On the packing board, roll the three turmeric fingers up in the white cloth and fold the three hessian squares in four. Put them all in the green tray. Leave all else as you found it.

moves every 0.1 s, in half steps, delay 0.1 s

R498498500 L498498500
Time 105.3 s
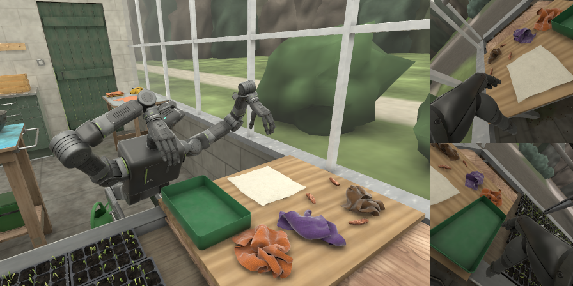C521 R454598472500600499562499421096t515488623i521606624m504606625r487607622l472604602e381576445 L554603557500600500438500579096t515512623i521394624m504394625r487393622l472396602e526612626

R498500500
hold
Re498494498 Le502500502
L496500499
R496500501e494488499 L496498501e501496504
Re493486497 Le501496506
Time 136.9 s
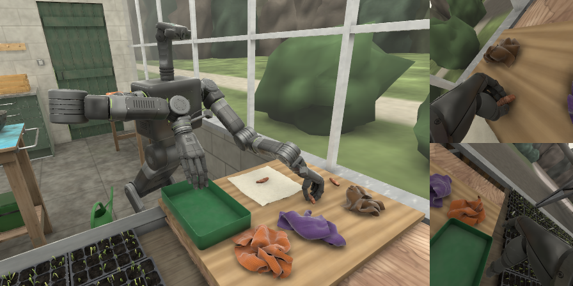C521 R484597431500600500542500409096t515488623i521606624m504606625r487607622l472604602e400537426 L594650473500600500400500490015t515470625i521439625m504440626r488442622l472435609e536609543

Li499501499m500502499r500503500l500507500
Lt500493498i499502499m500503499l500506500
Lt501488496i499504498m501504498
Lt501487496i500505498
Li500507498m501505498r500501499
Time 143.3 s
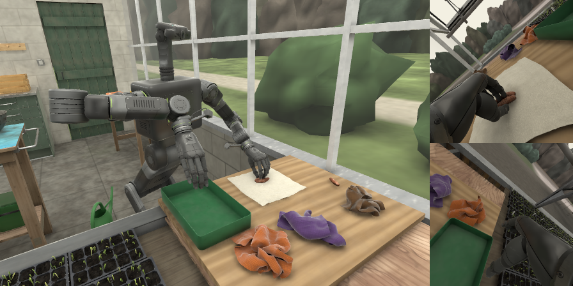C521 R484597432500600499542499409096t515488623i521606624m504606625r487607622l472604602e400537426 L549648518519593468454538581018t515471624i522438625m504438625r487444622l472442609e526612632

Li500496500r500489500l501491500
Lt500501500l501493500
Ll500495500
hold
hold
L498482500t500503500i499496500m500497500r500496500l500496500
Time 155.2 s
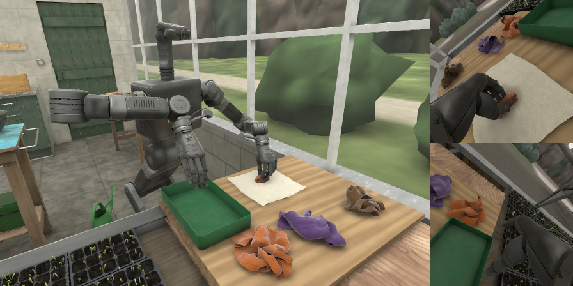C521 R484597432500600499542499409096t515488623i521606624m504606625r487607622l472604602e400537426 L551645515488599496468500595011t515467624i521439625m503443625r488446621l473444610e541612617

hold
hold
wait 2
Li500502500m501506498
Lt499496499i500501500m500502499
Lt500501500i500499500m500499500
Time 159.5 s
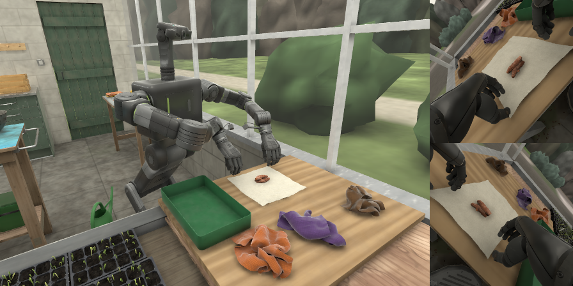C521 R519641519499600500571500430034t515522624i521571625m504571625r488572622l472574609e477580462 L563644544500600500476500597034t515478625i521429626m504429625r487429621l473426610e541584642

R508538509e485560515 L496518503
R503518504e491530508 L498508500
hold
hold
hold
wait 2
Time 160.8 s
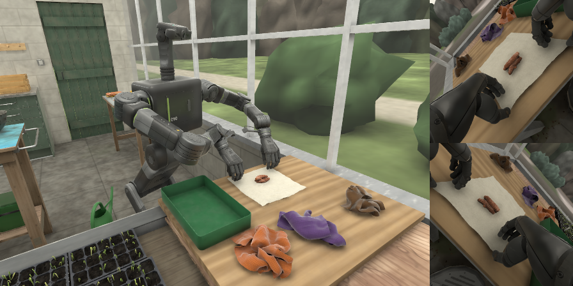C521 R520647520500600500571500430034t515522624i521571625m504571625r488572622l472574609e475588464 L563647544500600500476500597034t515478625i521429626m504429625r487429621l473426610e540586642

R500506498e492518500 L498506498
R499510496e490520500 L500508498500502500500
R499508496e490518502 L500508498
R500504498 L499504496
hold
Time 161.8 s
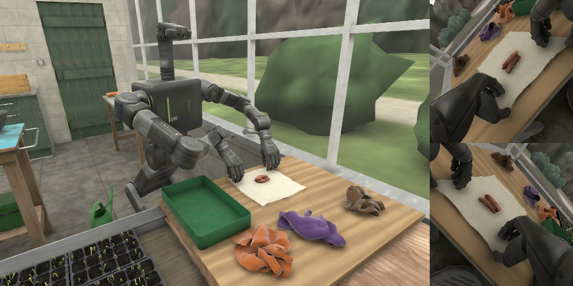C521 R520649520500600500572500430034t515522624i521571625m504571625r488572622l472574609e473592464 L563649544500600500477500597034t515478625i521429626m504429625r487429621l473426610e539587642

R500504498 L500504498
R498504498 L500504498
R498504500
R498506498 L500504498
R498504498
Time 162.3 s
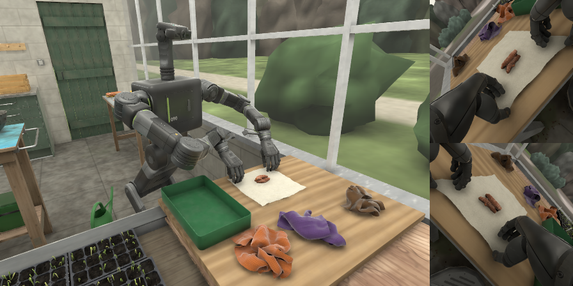C521 R520649520500600500572499430034t515522624i521571625m504571625r488572622l472574609e473592464 L563650544500600500477500597034t515478625i521429625m504429625r487429621l473426610e539588641

L498504500
Lt500499500
Rt500504500i500495500m500495500r500495500l500495500 Lt500497500i500502500m500502500r500505500l500505500
Lt501490498i500504499m500502499r500506500l500506500
Rt500504500 Lt502479495i499510498m500505499
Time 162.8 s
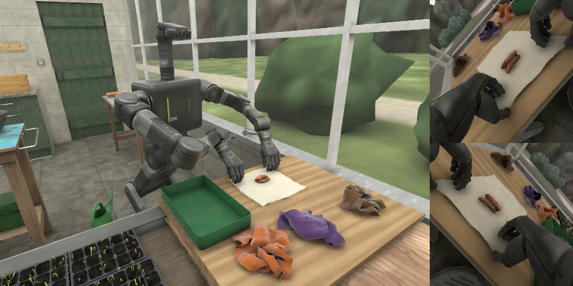C521 R520649519501600500572499430031t515524624i521570625m504569625r488569622l472571609e473592464 L563650544500600500477500597033t515478625i521430625m504430625r487431621l472429610e539588641

R498506500t500506499i500496499r500495500l500496500 Lt503470490i499515496m500507498l500503500
Rt501517496i500490498m500496499l500496500 Lt502475490i499514496m500508498r500502500
R496504501t501519494i500489497m500495498r500496500l500496500 L500502500t501489496i500508498r500504500l500504500
Rt502522492i499486496m500493498r500497500l500497500 Lt498518507i501494503m500498502r500501500
Rt502519492i499487496m500493498r500497500l500497500 Li501495503m500498503r500503500
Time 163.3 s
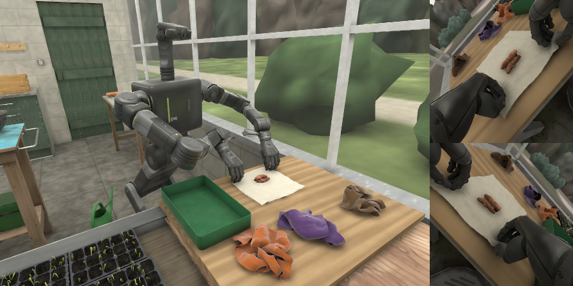C521 R520650520500600500572500430003t516543620i521560623m504562624r488563622l472565609e473593464 L563651544500600500477500597000t517452618i521442623m504439623r487437621l472435610e539588641

R498502498502500500500t502513494r500497500l500497500 Lt499504503i500498501m500499501r500503500l500503500
Rt502513494i500489497m500496499r500497500l500497500 L500504498t499504502i500497501m500500501r500501500l500500499
R499504496t501510496i500490497m500497500r500497500l500497500 Lt500500501i500499500r500503500l500503500
Rt501507498i500491498r500497500l500497500 Lt500495499i500502500m500501500r500503500
Rt502514494i499487496m500495499r500497500l500497500 Lt501486495i500508498m500504499l500503500
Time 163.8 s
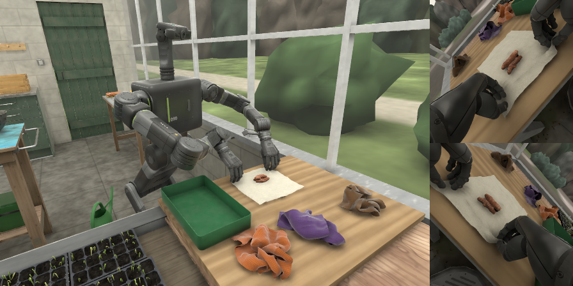C521 R520650520501600500572500431000t516546619i521558624m504558623r488558622l472560609e473593464 L563650544500600500477500597009t515463623i521440624m504438625r487440621l472438609e539588641

Rt502516492i499486495m500494498 L500504500t503476489i499513496m500507498r500502500
Rt503518491i499486495r500498500l501498500 Lt503478489i499512496m500507498r500502500l500502500
R498504498m501494498r500498500l501498500 Li499511495
R500500498500500500500i500485495 L500498498500500500500t500513506i500497502m500498503r500502500l500502500
Rt503519491r500498500l500498500 Lt500509506i500500502m500500503r500505500l500506500
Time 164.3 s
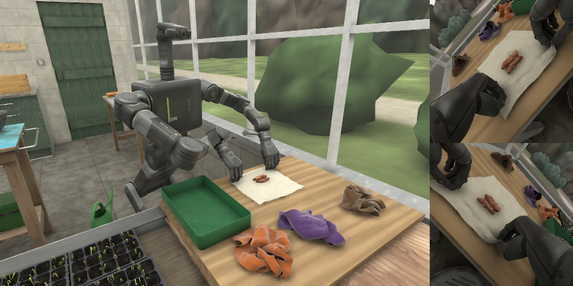C521 R520650520501600500572500431000t516546620i520558624m504556624r488554622l473556609e473592464 L562650544500600500477500597000t515451619i520444624m504444623r487444621l472442609e539588641

R500500498i499484494m500494497 Lt500506504m500502501
Rt503520490m500493497r500498500l500498500 Lt500497501i501503501m500504501r500505500l501506500
Rt503520490i498484493 Lt500496500i501505500m500505500r500505500l501505500
Lt500495500i500506500m500505500r500505500
Rm501492497 Lt500495500i500506499m500505500
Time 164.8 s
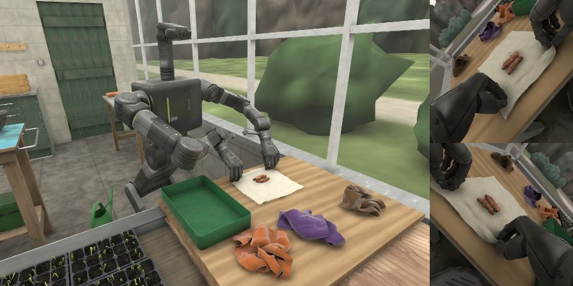C521 R521650520501600500572499431000t515546621i520557625m504555624r488552622l473554609e473592464 L563650544500600499477501597000t515458625i521447626m504448626r487451622l472450610e539588641

Rt504520490i500483493 Lt500503500i500496500m500496500r500493500l500493500
Rl500499500 L500496500t501509498i500491500m500487500r500487500l499488500
Rr500499500 L500490502502500500500t501516498i499491499m500482499r500484501l499483500
Rt503521489 L500484500t500522498i500484499m500484500r501486500l499483500
L498486498t499519500i500483499m500487500r501486500l499484500
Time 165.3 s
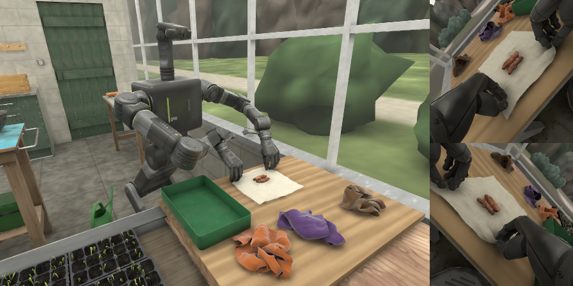C521 R521650520501600500572499430000t516546621i523556625m505555625r488551622l473553609e473592464 L563649544500600500477500597016t516468624i521440626m504435625r487438622l472436610e540586642

L498492498t499511501i500487500m500491500l501489500
Lt500504501r500491500l501493499
hold
hold
L498498500
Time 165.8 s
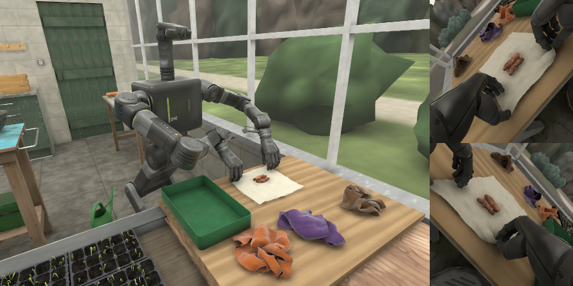C521 R521650520501600500572499430000t516546621i523556625m505555625r488551622l473553609e473592464 L563647544500600500477500597044t515483625i521424626m504424625r488423622l472421609e540586642

L498498500498498500500
L496496503
L494496503496500499500
L493498503496500499500
L494498503496500499500
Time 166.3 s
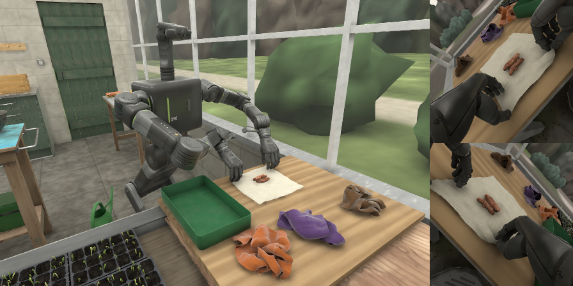C521 R521650520501600500572500430000t516546621i523556625m505555625r488551622l473553609e473592464 L562647545501600498476503597044t515483625i521424626m504424625r488423622l472421609e539584644

L494496503496500499500
L494498503496500499500
L496498503
L496498501498500498500
L498498500
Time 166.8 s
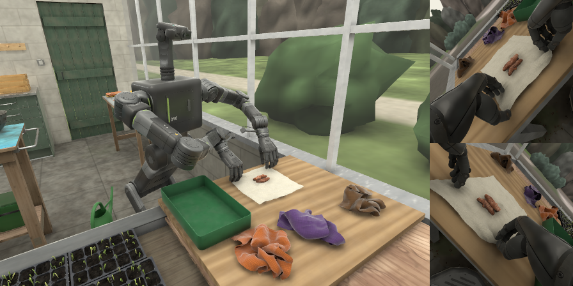C521 R521650520501600500572499430000t516546621i523556625m505555625r488551622l473553609e473592464 L561646546502600494476506597044t515483625i521424626m504424625r488423622l472421609e537582646

hold
hold
hold
L500504498
L497508496
L497510496
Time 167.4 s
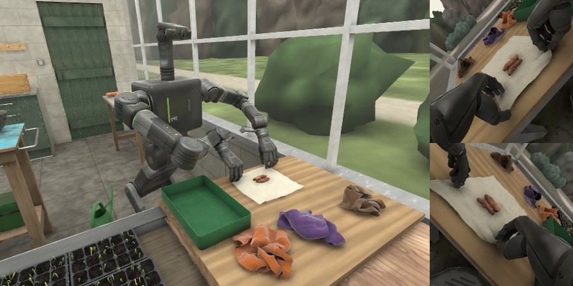C521 R521650520501600500572499430000t516546621i523556625m505555625r488551622l473553609e473592464 L561647546502600494476507597044t515483625i521424626m504424625r488423622l472421609e537583646

L500508498498500502500
L500504498
L498502498500500500500
hold
hold
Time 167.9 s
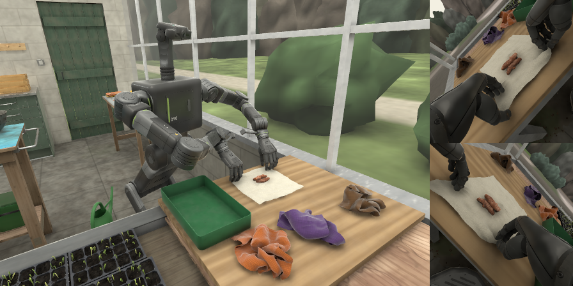C521 R521650520501600500572499430000t516546621i523556625m505555625r488551622l473553609e473592464 L561649546501600493476507597044t515483625i521424626m504424625r488423622l472421609e536584646

hold
L500500498
L500504498
L500506498
L500506498
hold
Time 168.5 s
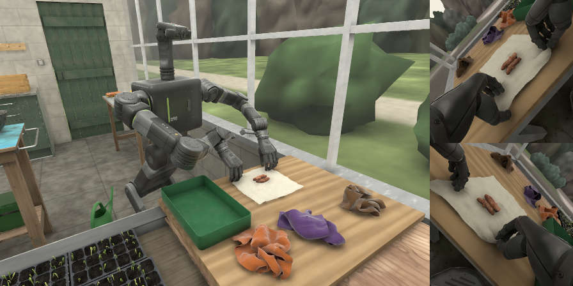C521 R520650520501600500572499430000t516547621i523556625m505555625r488551622l473553609e473592464 L561649546501600493476507597044t515483624i521424626m504424625r488423622l472421609e536584646

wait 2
L500504500
hold
Lt500499500
hold
L500504498t500496500i500504500m500503500r500503500l500504500
Lt500495500i500506500m500505500r500505500l500507500
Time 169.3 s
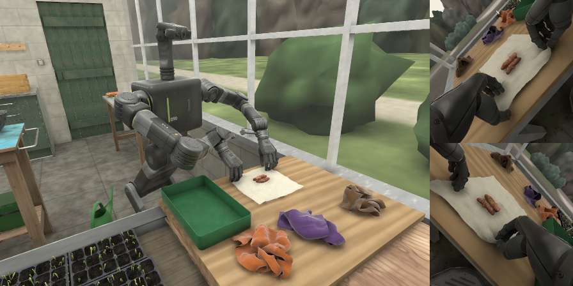C521 R521650520501600500572499430000t516546621i523556625m505555625r488551622l473553609e473592464 L561649546501600493476507597043t515483624i521425626m504425625r488424622l472422609e536584646

Lm500505500r500505500
Lt500495500m500504500r500504500
Lt500494500
hold
Lt500496499i500502499
L500502498t501490498i500505499m500502499
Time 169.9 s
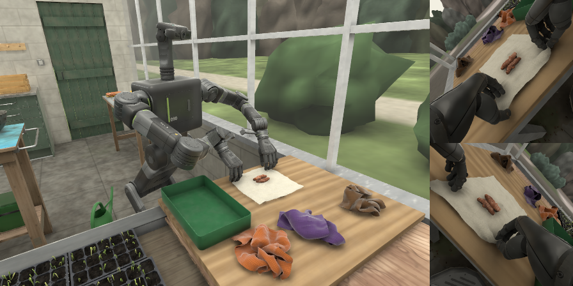C521 R520650520501600500572499430000t516546621i523556625m505555625r488551622l473553609e473592464 L560649546501600494476506597035t515480625i521430626m504430625r488430622l472428609e537584646

Lt501485497i500509498m500504499r500508500l500507500
Lt502478494i500512497m500506498
Lt502474491i499515496m500508498r500507500l501507500
Lt502480492i499512496m500508498r500504500l501505500
Lt498513506i500493503m500500502r499500500l501500500
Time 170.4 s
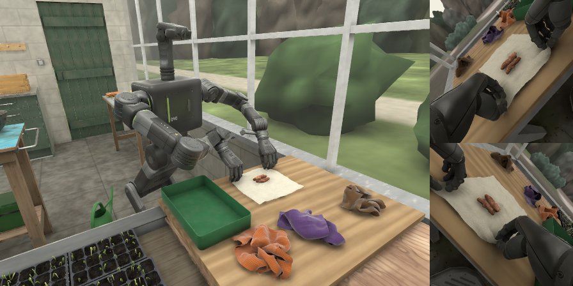C521 R521650520501600500572500430000t516546621i523556625m505555625r488551622l473553609e473592464 L561650546501600493476507597000t517454618i520445622m504438623r488438622l472436609e536585646

L500500498t499510505i500497502m500497502r500503500l500502500
L500502498t500504503i500500501m500499501r500504500l500504500
Lt500501502i501501501m500503501r500505500
Lt500500502i501502501r500506500l500504500
Lt500500502i500502501m500504501r500506500l500504500
